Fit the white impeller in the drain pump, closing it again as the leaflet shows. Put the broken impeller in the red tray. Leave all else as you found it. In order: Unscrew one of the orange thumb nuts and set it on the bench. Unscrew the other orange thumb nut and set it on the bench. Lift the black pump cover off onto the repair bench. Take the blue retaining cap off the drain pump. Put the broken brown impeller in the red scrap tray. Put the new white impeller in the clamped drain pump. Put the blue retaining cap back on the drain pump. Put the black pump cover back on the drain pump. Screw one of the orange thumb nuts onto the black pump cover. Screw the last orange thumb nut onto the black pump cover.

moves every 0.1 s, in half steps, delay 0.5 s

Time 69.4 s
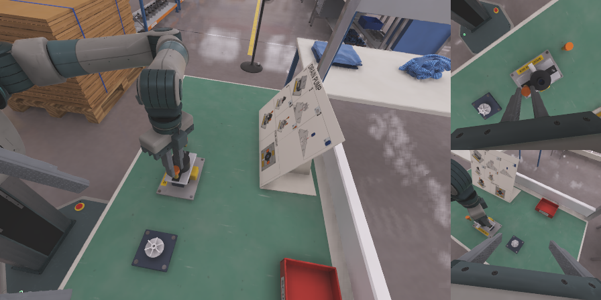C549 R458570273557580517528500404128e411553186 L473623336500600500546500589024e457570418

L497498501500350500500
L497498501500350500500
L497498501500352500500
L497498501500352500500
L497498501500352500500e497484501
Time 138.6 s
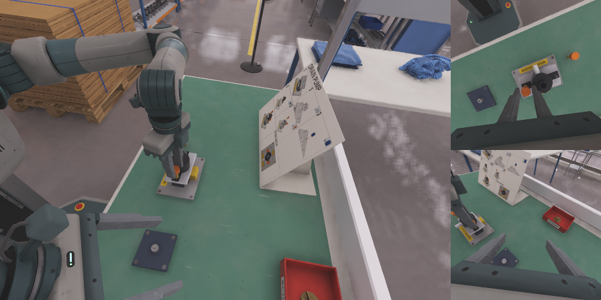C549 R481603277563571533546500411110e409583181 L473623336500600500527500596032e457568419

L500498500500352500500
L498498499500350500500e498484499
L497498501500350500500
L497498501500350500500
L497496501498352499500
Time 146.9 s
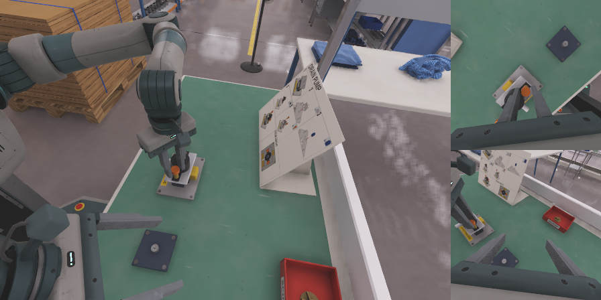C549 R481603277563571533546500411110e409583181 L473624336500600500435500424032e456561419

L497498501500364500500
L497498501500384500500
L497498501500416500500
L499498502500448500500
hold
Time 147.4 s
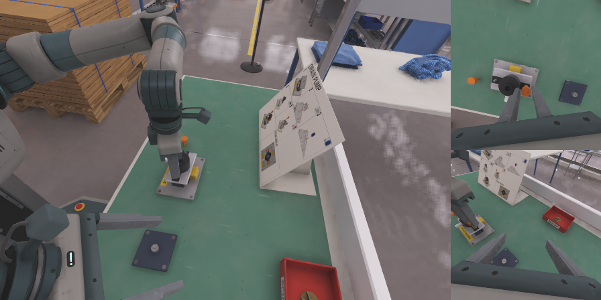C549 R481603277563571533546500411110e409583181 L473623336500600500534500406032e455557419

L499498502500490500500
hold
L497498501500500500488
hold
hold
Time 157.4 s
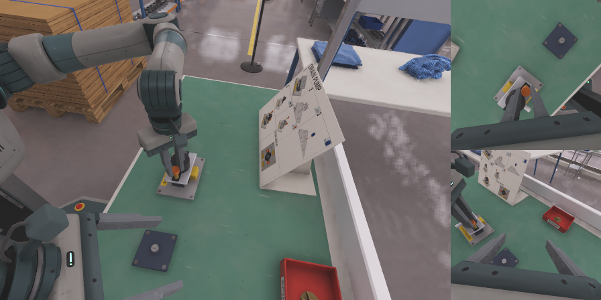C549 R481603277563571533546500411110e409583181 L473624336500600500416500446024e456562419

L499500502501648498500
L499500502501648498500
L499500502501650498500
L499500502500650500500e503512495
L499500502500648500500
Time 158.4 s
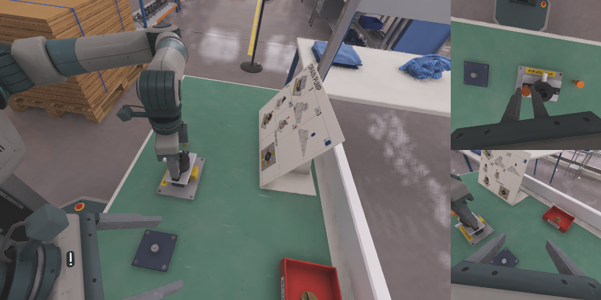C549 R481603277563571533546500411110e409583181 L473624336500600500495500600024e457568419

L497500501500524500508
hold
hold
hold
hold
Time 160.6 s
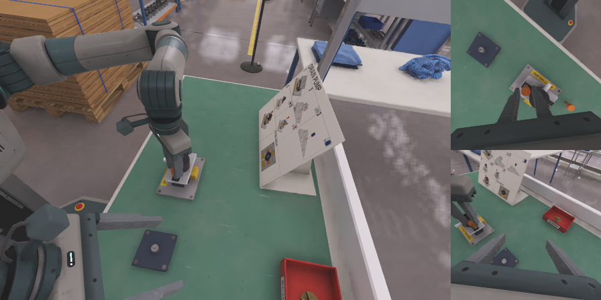C549 R481603277563571533546500411110e409583181 L473624336500600500431500572032e457566419

L497498501500352500500
L497498501500352500500e498484499
L497498501498352499500
L498498499498352499500
L497498501500352500500
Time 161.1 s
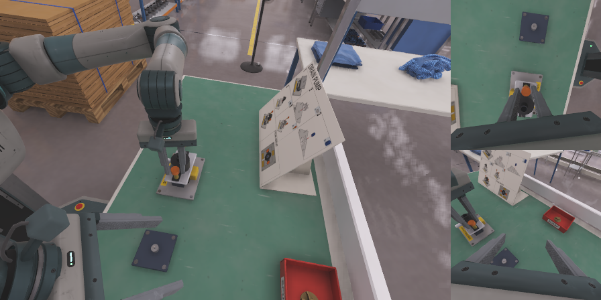C549 R481603277563571533546500411110e409583181 L473624336500600500403500476032e456563419

L499498502500352500500e497482496
L499498502500350500500
L500498500500352500500
L497498501500364500500
L497500501500384500500
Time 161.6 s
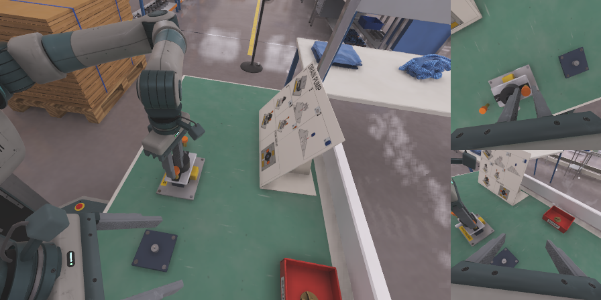C549 R481603277563571533546500411110e409583181 L473624336500600500472500404032e455560419

L497498501500418500500
L497498501500448500500
hold
hold
hold
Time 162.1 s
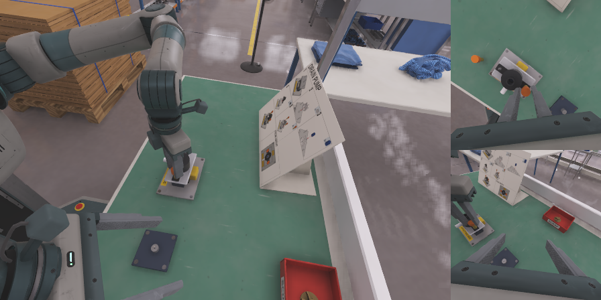C549 R481603277563571533546500411110e409583181 L473624336500600500568500426032e455556419

L499498502500500500484
hold
hold
hold
hold
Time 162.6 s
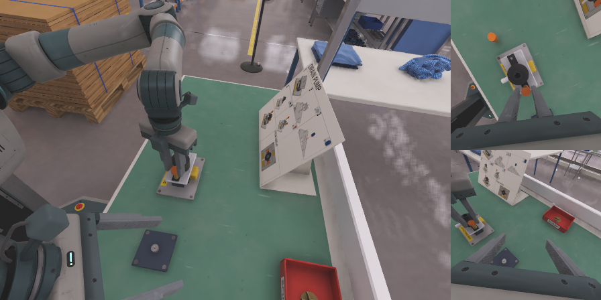C549 R481603277563571533546500411110e409583181 L473624336500600500591500458032e455555419

hold
L497498501500532500490e501500498
L497498501500568500500
L497498501500606500500
L497498501500628500500
L497498501500640500500
L497498501500646500500e504520500
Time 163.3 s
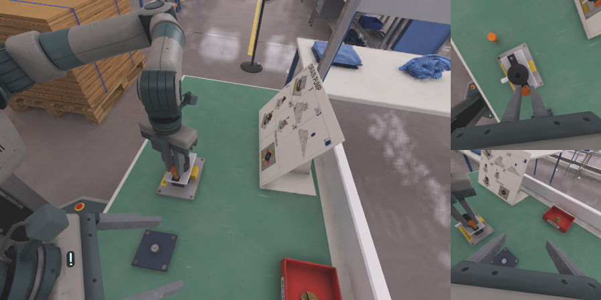C549 R481603277563571533546500411110e409583181 L473624336500600500590500457024e455555419

L497498501500648500500
L497498501500648500500
L499498502500648500500
L499498502500648500500e504516497
L499498502500648500500
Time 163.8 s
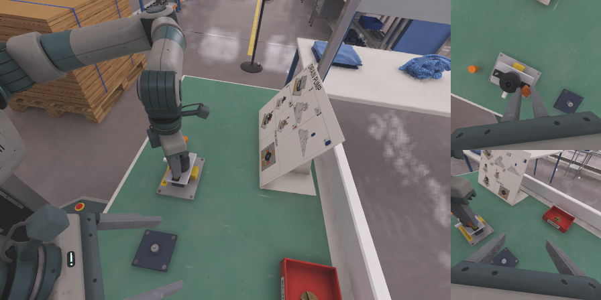C549 R481603277563571533546500411110e409583181 L473624336500600500535500406024e455557419

L499498502500648500500
L499498502500648500500
L499498502500648500500
L499498502500650500500e503516499
L499498502500650500500
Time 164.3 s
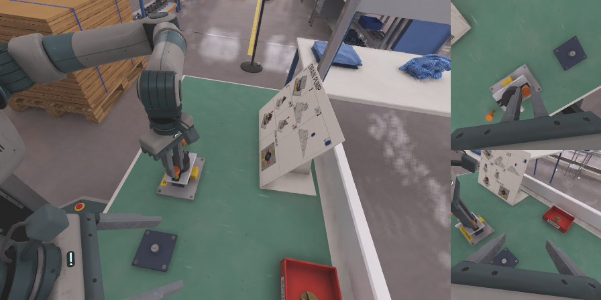C549 R481603277563571533546500411110e409583181 L473624336500600500436500423024e456561419

L499498502500650500500
L499498502500648500500
L499498502501648498500e503512495
L499498502501648498500
L499498502501648498500
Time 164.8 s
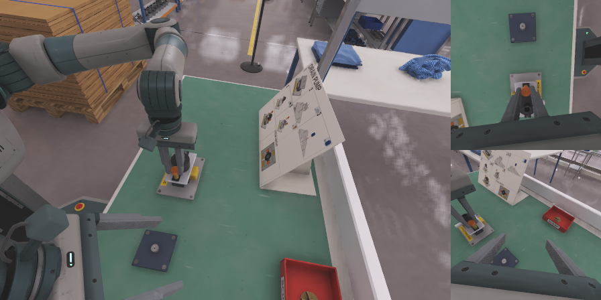C549 R481603277563571533546500411110e409583181 L473624336500600500401500517024e456565419

L499498502501648498500
L499498502500648500500e502508497
L499498502500646500500
L499498502501636498500
L499498502501618498500
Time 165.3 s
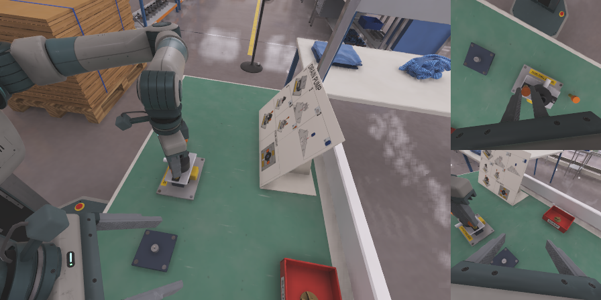C549 R481603277563571533546500411110e409583181 L473624336500600500465500594024e457567419

L499498502500586500500
L499498502500554500500
L499498502500528500500
hold
hold
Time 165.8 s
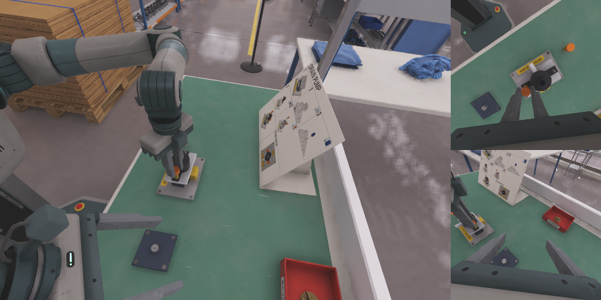C549 R481603277563571533546500411110e409583181 L473624336500600500560500580024e457569419

hold
hold
L499498502501502498512
hold
L497498501500500500500
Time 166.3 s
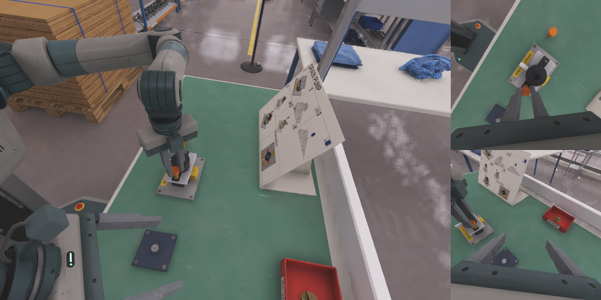C549 R481603277563571533546500411110e409583181 L473624336500600500582500558024e457570418

hold
L497490501
L497476501500496500500
L498458503500478500500
L498442508500446500500
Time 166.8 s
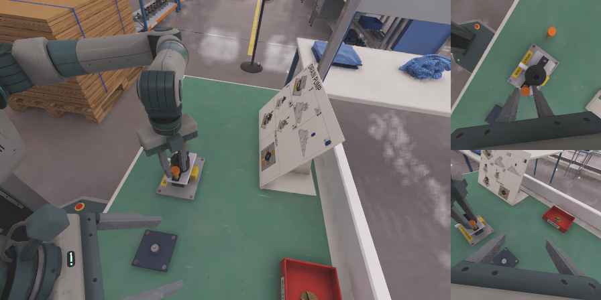C549 R481603277563571533546500411110e409583181 L473624336501600500582500557036e457570418

L497444526500414500500e490460515
L498458554500388500500e477466545
L496478580500374500509e467476568
L496494601500368500500
L496502610500366500500
L495506612500364500500
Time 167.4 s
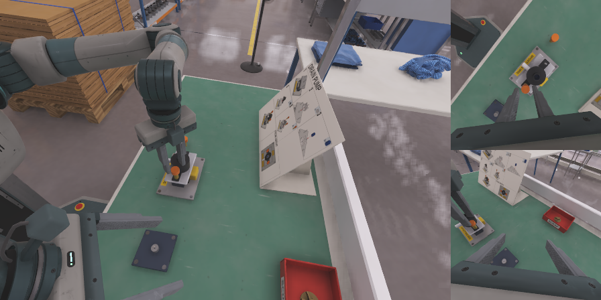C549 R481603277563571533546500411110e409583181 L473618337500600500571500570036e457567418

L495508612500364500500
L495508612500364500500e439502590
L495512607500364500500
L496520601500364500500
L497534583500366500500
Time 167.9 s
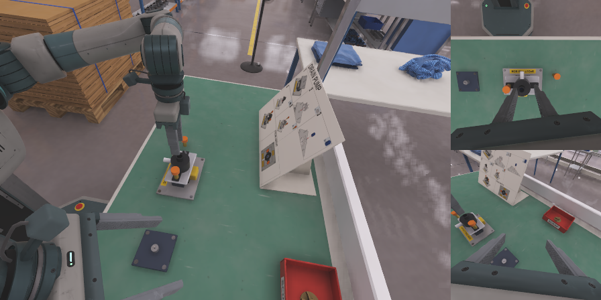C549 R481603277563571533546500411110e409583181 L473614354501600500491500600045e450563432

L497552563500366500500
L498566540500374500500e473522533
L497572521500386500500
L497566510500408500500
L496550503500432500500
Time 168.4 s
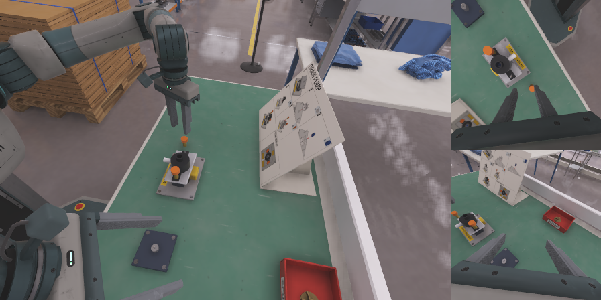C549 R481602277563571533546500411110e409583181 L472617376501600500413501549045e438564450

L498532499498458499500
L498516499500478500500
L498504499
hold
hold
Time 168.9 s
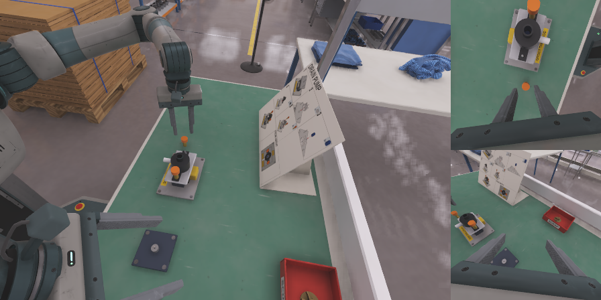C549 R481603277563571533546500411110e409583181 L472630383500600500404500471045e432568457

hold
hold
hold
hold
L497498496
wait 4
L497506501
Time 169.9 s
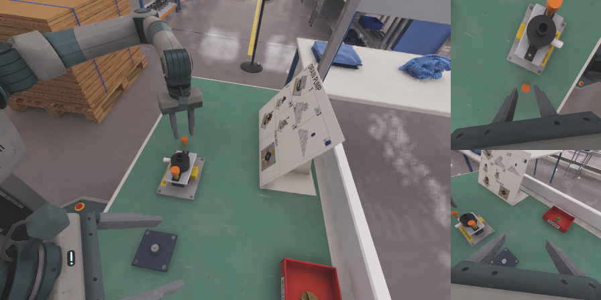C549 R481603277563571533546500411110e409583181 L472634383500600500409500458045e432570457

L497516501
L497524501
L499524502
L497520501
L498516499
L498510499
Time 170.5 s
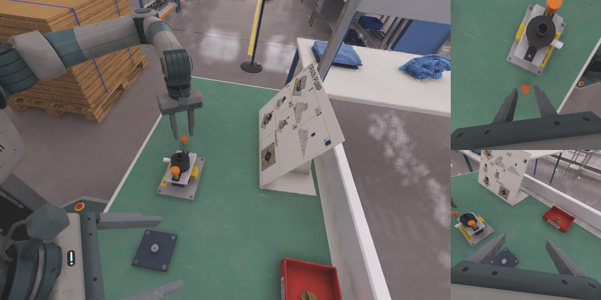C549 R481603277563571533546500411110e409583181 L472634382500600500409500458045e432570457

hold
hold
hold
L498498499498500499475
hold
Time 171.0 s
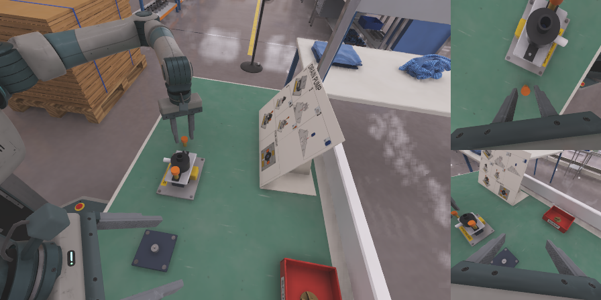C549 R481603277563571533546500411110e409583181 L472639383500600500409500458045e432572457

hold
hold
hold
L498498499501500498493
L498498499501500498504
hold
